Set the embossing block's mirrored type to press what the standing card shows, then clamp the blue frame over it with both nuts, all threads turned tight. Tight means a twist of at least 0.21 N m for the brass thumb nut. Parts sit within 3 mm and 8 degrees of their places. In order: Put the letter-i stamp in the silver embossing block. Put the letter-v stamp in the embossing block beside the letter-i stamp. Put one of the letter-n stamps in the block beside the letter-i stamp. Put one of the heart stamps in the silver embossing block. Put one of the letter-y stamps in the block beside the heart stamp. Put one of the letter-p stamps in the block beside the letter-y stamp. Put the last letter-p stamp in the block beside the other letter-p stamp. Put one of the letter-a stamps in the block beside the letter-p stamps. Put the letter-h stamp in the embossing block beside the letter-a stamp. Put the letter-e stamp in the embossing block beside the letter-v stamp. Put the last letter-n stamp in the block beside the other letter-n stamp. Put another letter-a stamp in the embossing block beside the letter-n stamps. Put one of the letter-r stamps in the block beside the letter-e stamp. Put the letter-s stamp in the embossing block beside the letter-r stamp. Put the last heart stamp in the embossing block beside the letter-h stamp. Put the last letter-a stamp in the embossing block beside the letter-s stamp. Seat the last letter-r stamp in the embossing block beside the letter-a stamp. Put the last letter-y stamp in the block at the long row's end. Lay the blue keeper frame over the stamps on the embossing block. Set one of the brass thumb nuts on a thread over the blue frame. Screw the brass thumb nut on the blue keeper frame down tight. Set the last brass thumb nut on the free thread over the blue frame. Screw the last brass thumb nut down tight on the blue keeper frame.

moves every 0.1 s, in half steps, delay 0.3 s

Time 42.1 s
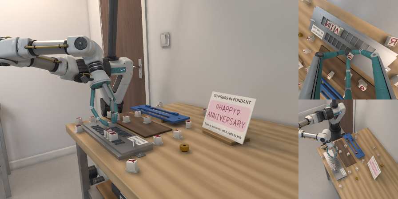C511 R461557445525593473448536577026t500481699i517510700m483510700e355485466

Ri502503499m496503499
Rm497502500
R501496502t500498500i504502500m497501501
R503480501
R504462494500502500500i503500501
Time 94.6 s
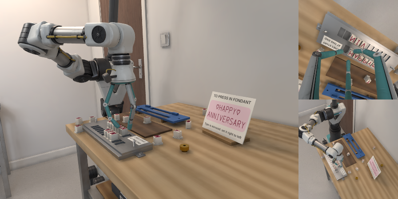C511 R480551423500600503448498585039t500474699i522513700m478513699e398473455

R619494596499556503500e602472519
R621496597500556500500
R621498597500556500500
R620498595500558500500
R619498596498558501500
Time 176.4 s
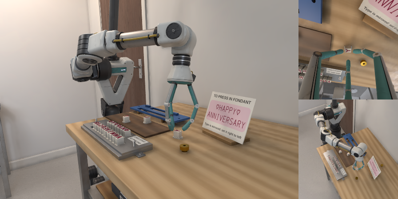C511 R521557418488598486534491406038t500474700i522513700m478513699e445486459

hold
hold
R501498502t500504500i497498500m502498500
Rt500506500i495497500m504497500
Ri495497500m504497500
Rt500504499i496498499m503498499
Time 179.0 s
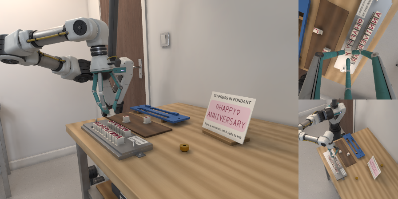C511 R454546446509600501407509465026t500480699i516510699m483509699e361486462

R477542514504518501500t500502500
R494532506i499498500
R499518503
hold
hold
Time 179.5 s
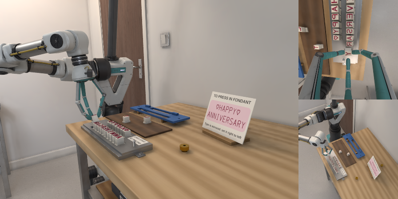C511 R442554451512599504401512493025t500481700i517510699m483509699e348494468

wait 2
R503502501
R504506501497502499500e494498502
R503508501
R501506502i498497499
R495504504
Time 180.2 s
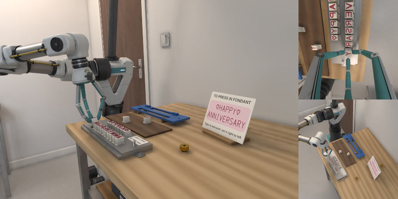C511 R442555451512599504401512492026t500481700i517510700m483509699e348495468

R492502503501500502500
R496500501503500509500
R505500496509500520500
R514504493515500531500
R521506493516500535500t500502499
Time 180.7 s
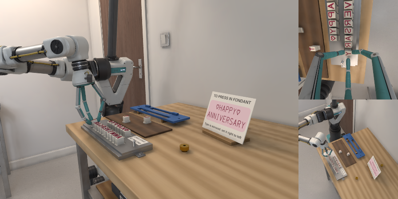C511 R441557451512599503401512493025t500481700i517509700m483509699e347494469

R516504497511500526500i498499499
R509500501
Rt500502499
hold
hold
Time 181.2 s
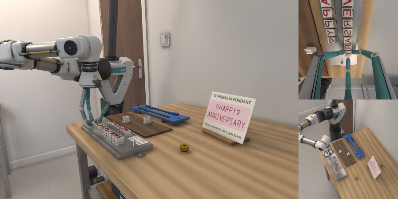C511 R443558450492599513401492493025t500481699i516510699m483509699e362488461

Rt500502500
Rt500499500i501500499m497502500
Rt500496500i503501500m496503500
Rt500496500i504501500
Rt500497500
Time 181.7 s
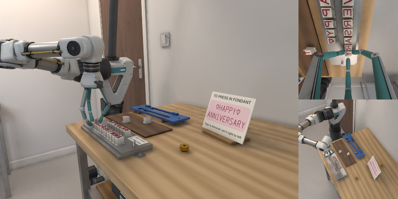C511 R443558450491599513401492493025t500481699i516510699m483509699e362488460

R501494502t500497500i503502500m498501500
R501480504t500492500i507505500m494503500
R505464507t500488500i511507500m489506500
R519448519t500485500i514508500m486508500
R537442532t500484500i514508500m485508500
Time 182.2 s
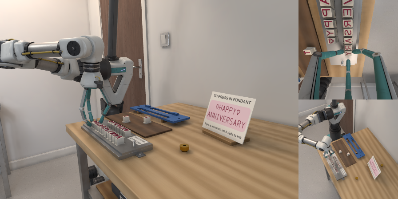C511 R443558450491599513401492493037t500475699i521512699m478513699e362488461

R563452554t500484500i515509500m485508500e551462488
R583468573t500484500i515509500m485509500e569460484
R598484586t500484500i515509500m486509500e582462480
R604494591t500487500i512507500m488507500e592470478
R605496593t500492500e597474481
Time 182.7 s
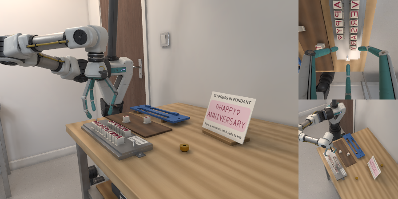C511 R450548456491599513401492493089t500449699i544525699m456525700e371481459

R603496595499500498500e604470489
R605500593
R606498590
R602496591
R599498588501498497500e606482507
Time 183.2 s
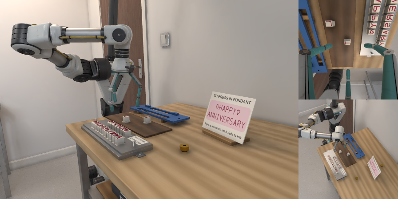C511 R473547476491599512401491493122t500433699i558534699m442533700e395473456

R589504579
R576506566
R553514549499500498500
R535522532
R517520517
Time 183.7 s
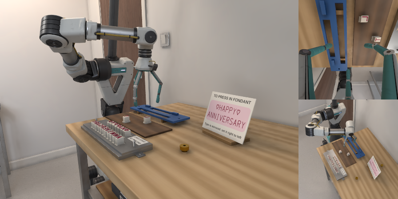C511 R495547495491599512401492492122t500433699i558534699m442533700e420469458

R507514508
hold
hold
hold
R499510503
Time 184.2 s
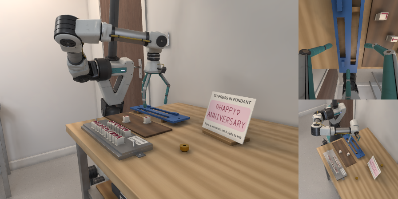C511 R501551501492599512401493492122t500433699i558534699m442533700e425470459

R501524504
R501534504
R501536504
R499532503
R501524502
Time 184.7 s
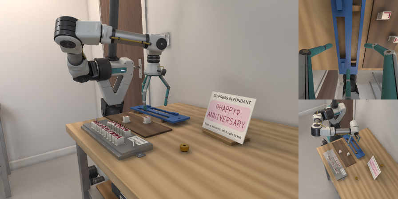C511 R501555501492599512401493492122t500433699i558534699m442533700e426472458

R501514502
hold
hold
hold
Rt500503500i497498500m502499500
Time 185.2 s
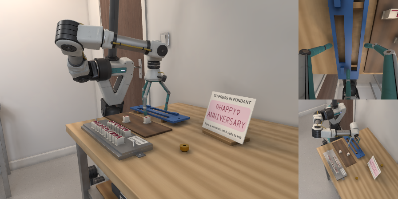C511 R501560501492599512401493492122t500433699i558534699m442533700e427474457

Rt500509500i492495500m507496500
Rt500512500i490494500m510494500
Rt500503500i496498500m503498500
Rt500503500i495496500m503499500
Rt500505500i493494500m504498500
R501496502t500506500
R501484502e494492502
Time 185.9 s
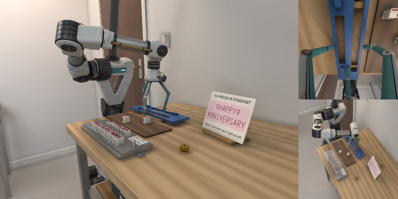C511 R501560501492599512401493492106t500440699i552531699m449529700e427474457

R500470500i495494500e493486505
R495450493i495493500e483478506
R488436483
R470436457
R453448434
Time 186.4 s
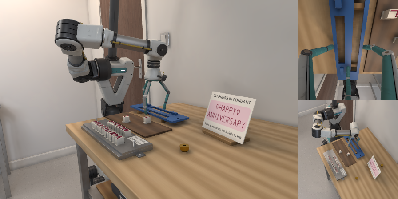C511 R501558501492599512401493492102t500441699i550531699m453527700e426473457

R441466410
R434482402
R432492397e411522489
R430496397e416524491
R431498395e421522494
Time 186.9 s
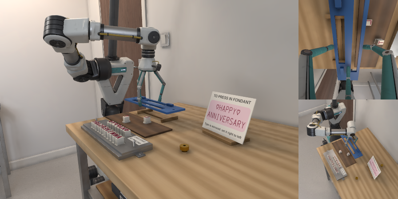C511 R493546487492599512401493492102t500441699i551531699m454527700e410471456

R431498395e427524498
R431498395e432522500
R432496397e439520502
R431498401
R436500404
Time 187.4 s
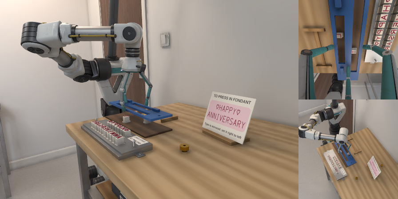C511 R479546465492599513401493492102t500441699i551531699m454527700e395475455

R442508414
R452514430
R470524456
R486526477
R495520493
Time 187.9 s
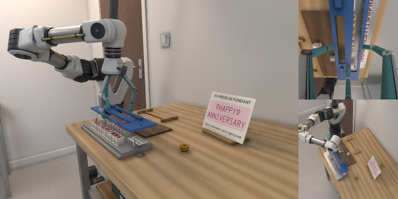C511 R464547442492599513401493492102t500441699i551531699m454527700e383480455

R500512500i496493500
hold
hold
hold
hold
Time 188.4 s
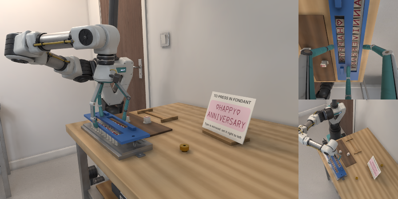C511 R460553436492599512401493492102t500441699i551530699m454527700e381483455

R500496506497500499500
R499498509497498497500
R499500509497498497500
R500504506
R503504501
R503504501
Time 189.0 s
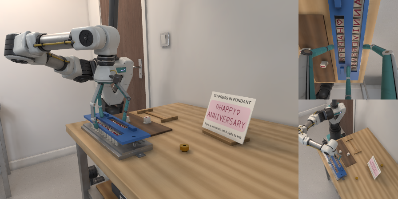C511 R460553436492599511401493492102t500441699i551530699m454527700e380483455

R503500503e504500499
R503500508e504498499
R501498508e498500501
R496498506e492500503
R494498502e496506499
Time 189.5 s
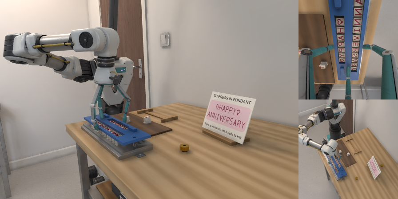C511 R460554436493599511401494492102t500441699i551530699m454527700e379484455

R496498499e499506498
R501500497e505506496
R506498498
R506496504
R505496507
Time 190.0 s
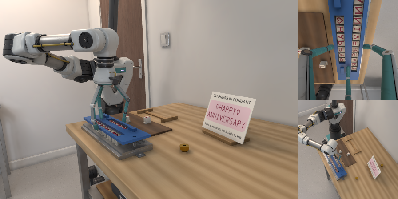C511 R459555437493599511401494492102t500441699i552530699m454527700e379483455

R501498508
R496498506
R494498502
R497498499
R500498500
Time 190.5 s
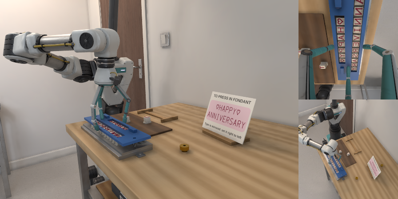C511 R460555437493599511401494492102t500441699i552530699m454527700e379483455

R503498503
R503498503
hold
hold
hold
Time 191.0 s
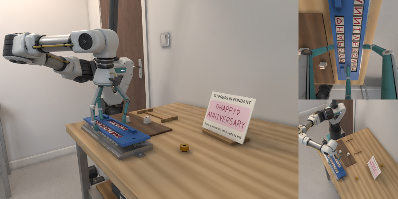C511 R459555437493599511401494492102t500441699i552530699m454527700e379484455

R501500504
R501504504
R501508504
R501510502
R501508502
R501506502
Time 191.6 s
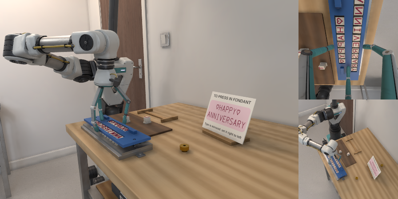C511 R460556437493599511401494492102t500441699i552530699m454527700e379484455

R499504504
R499502504
hold
R501498502
hold
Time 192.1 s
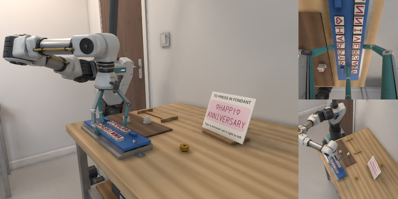C511 R460559437493599511401494492102t500441699i552530699m454527700e379485455

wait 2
Rt500504500i496495500
Rt500501500i499498500
Rt500499500i501500500
Rt500499500i501501500m499501500
Rt500498500i502501500m498501500
Rt500498500i503501500m497502500
Rt500495500i505502500m493504500
Rt500497500i502501500m492504500
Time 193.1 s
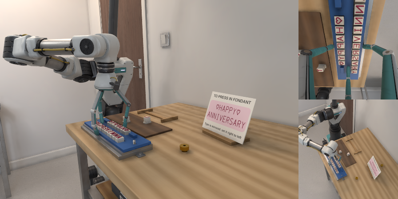C511 R460559437493599510401494492104t500439699i553531699m453527700e379485455

hold
hold
R501494502t500503500i497498500m502499500
R503480501500498500500t500509500i492495500m508496500
R506462500500496500500t500513500i489493500m510494500
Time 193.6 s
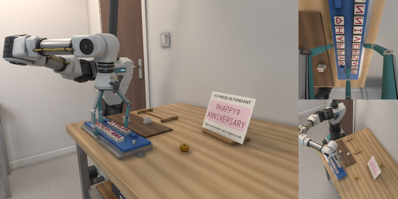C511 R460559437493599511401494492116t500435699i556533699m445532700e379485455

R524446489497488497500t500512500i489494500m510494500
R545442476496476495500t500512500i489494500m510494500
R574454457495460491500t500512500i489494500m510494500e569478491
R596472441494448489500t500512500i490494500m510494500
R610486432490440489500t500512500i490494500m511494500
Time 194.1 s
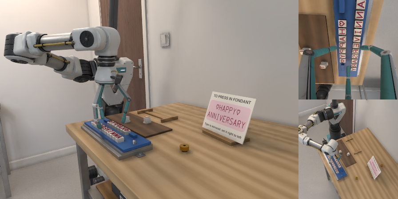C511 R462553435494599509401495487087t500451699i543525699m456525700e380484455

R615494428488436489500t500511500i490494500m511494500
R616498427488434489500t500506499i493496499m508496498
R616496427487434492500t500518495i477487493m523487493
R616496427487434492500t500501500i498499500m502499500
R616498427485434493500t500508499i491495498m509495498
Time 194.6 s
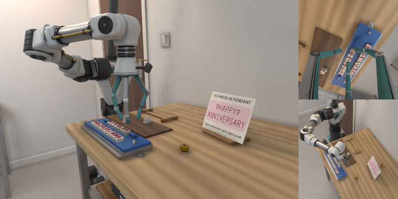C511 R484548420499600503415500448048t500471699i526515699m473515700e400481452

R613500429485436493500t500493503i510505504m490505504
R608502432483440495500m493504502
R592512442486448496500
R575524455489458500500t500498500
R545532471494474502500
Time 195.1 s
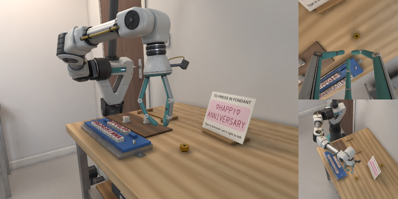C511 R511548403505600495451498413032t500476699i519511698m481511699e428485454

R523536488
R506526498498496501500
R498514501
hold
R498500507500500500500
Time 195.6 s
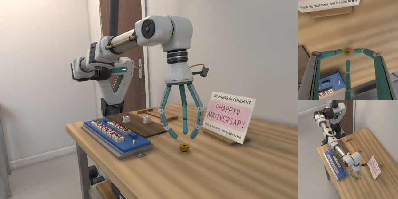C511 R524555395506599492473494404042t500473699i524513700m476514699e454493462

hold
hold
hold
hold
R494508508500504500500
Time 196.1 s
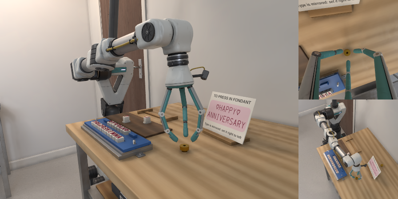C511 R524556394506599492473494404042t500473699i524513700m476514699e455495463

R495520510500508500500
R495530510500508500500
R496532508
R496526508
R498518505
R498510505
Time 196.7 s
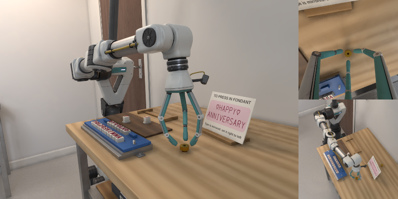C511 R524560395506600492470494405042t500473699i524513700m476514699e453496461

hold
hold
hold
Rt500503500i497499500m502499500
Rt500508500i492496500m507496500
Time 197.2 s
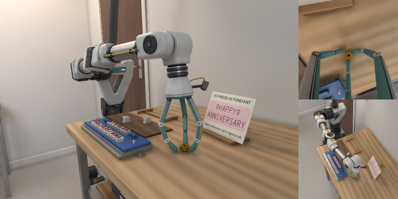C511 R524564395506599492470494405042t500473699i524513700m476514699e451497460

Rt500501500i498499500m501499500
Rt500505498i492496497m507496498
Rt500503500i497499500m502499500
Ri497498501m503498501
Rt500502501i502501501m502499501
Rt500501500i499499500m501500500
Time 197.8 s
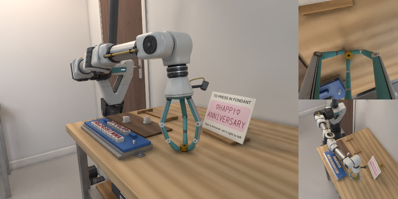C511 R524564395506599492470494405027t500479698i516509698m483510698e451497460

Rt500504499i493496498m505497498
hold
R498494507i495497498
R498482507499500498500m505497498
R496464506
R485442505497492497500t500504498
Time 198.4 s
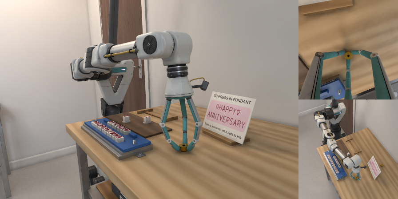C511 R524564395506599492470494405023t500481699i515509700m484509699e451497460

R468428507497482499500i495497498
R434432506497460499500i494497498
R400446505498442501500t500504499m506496498
R377468505501426502500
R369484506503420503500t500505499i493497498e371492471
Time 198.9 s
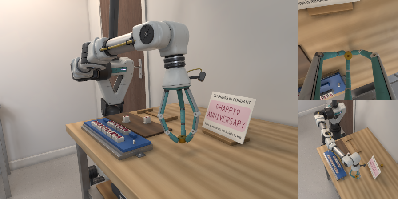C511 R522555395508599491474493404023t500482699i515508699m484509699e446492458

R381496506503426503500t500506499i493496498m507495498
R400504505503438501500
R430510506503454501500
R455516505503470501500m508495497
R478516504
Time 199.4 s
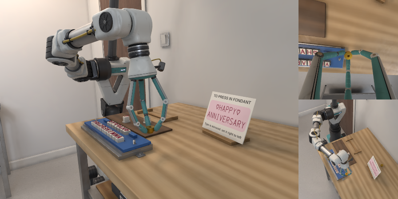C511 R494549395510599496530493405023t500482699i514509699m484509699e412487450

R492510503
hold
hold
hold
R501500504
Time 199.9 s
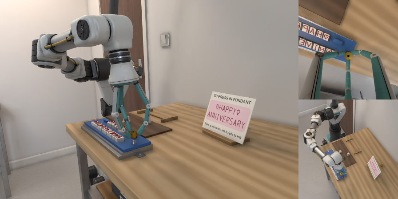C511 R486552396511599499547495412023t500482699i515508699m484509699e407489450

R504502505
R504504505
R501504504
R501504504
R499506503
R499506503
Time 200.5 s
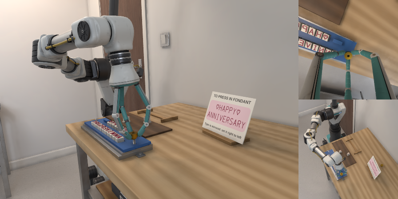C511 R487553396510599499547495412023t500482699i515508699m484509699e407490450

R499506503
R499504503
R501504504
hold
hold
